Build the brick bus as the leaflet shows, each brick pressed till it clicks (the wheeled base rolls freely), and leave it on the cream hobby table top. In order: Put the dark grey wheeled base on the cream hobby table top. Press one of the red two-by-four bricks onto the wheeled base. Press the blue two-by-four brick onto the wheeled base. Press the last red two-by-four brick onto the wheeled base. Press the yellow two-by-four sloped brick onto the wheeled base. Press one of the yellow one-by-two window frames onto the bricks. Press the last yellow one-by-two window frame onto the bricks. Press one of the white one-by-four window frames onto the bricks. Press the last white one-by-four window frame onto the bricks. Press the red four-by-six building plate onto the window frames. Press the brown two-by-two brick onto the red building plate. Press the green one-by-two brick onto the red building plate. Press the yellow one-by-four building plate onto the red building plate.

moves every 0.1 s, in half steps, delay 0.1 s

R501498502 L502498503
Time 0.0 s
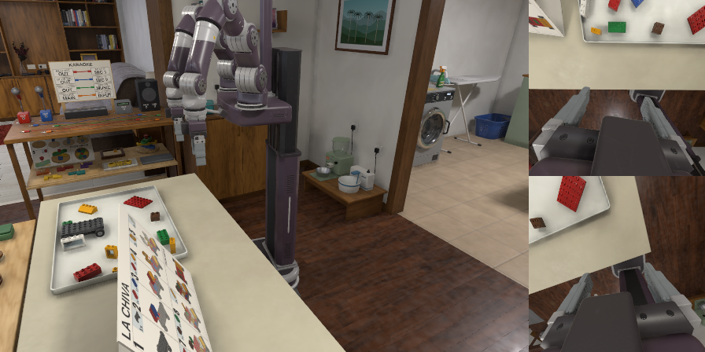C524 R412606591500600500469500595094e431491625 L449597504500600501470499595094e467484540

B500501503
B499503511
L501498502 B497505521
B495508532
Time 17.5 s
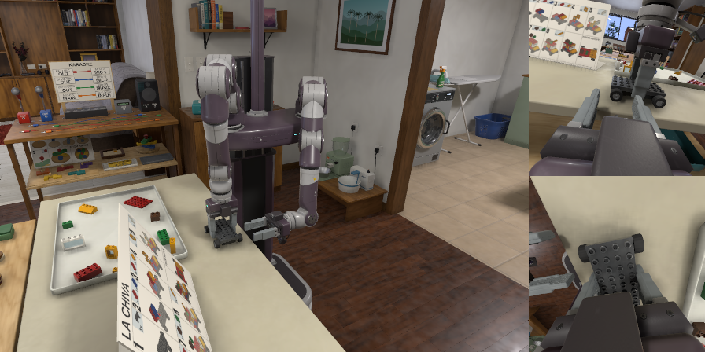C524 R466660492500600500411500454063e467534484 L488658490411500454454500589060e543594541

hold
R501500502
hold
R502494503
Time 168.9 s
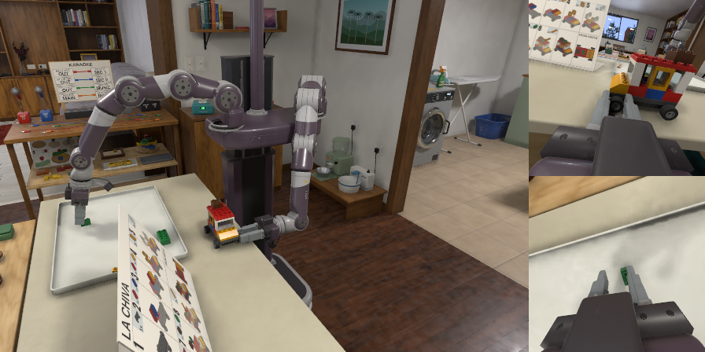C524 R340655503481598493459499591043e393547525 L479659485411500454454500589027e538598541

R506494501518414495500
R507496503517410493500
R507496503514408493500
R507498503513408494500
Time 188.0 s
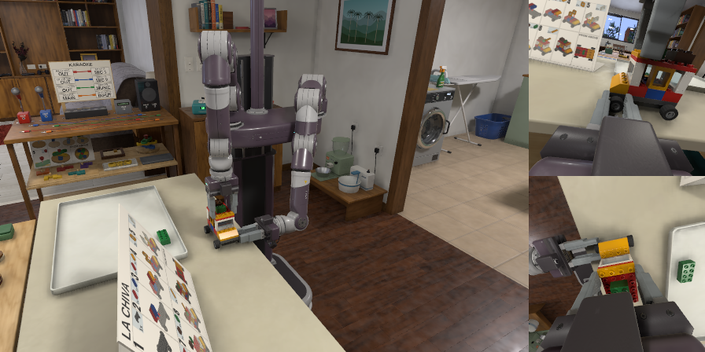C524 R468639488500600500411500455063e468513494 L479659485411500454454500589027e538597541

R503496501
hold
hold
R499494506 L503496505
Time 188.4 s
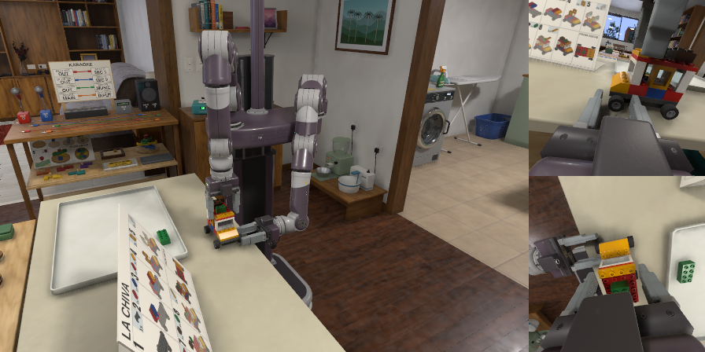C524 R469639488500600500411500454076e468512494 L479660485411500454454500589050e538598541

R501480504 L518496512
R501458502 L535496520
R501428502 L551494529
R501406504 L560490532
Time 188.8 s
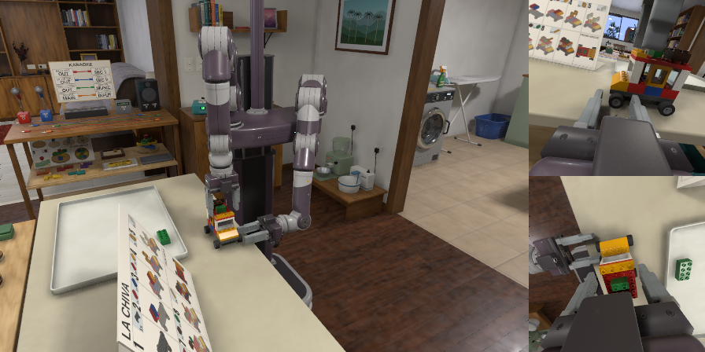C524 R468633488500600500411500455076e468505499 L484659488411500454454500589050e541595540

R499398503 L562484535
R501404502 L562482535
R501426502 L556480530
R501450502e498472552 L546482525
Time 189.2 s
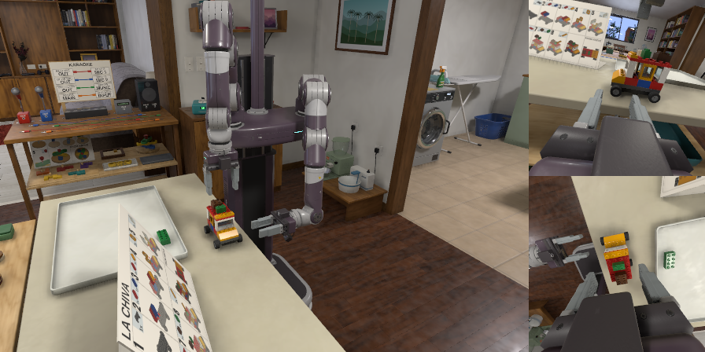C524 R468613488500600499411500455076e467490514 L497656495411500454454500589050e550590540

R499474503 L527488515
R499490503
hold
hold
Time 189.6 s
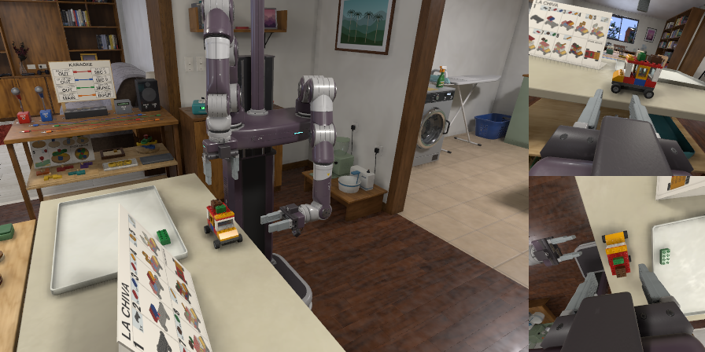C524 R468609488500600500411500455076e467489518 L502654497411500454454500589050e553588540

hold
hold
hold
hold
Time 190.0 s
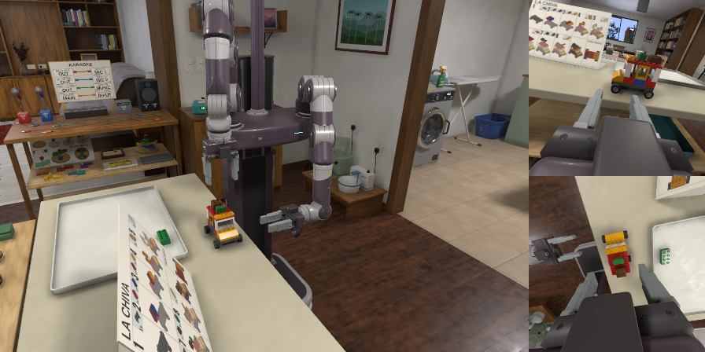C524 R468609488500600500411500455076e467489518 L502654497411500454454500589050e553588540

hold
hold
hold
hold
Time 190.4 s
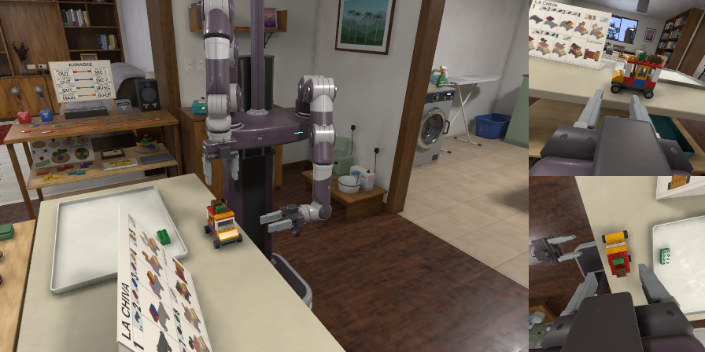C524 R468609488500600500411500455076e467489518 L501654497411500454454500589050e553588540

done
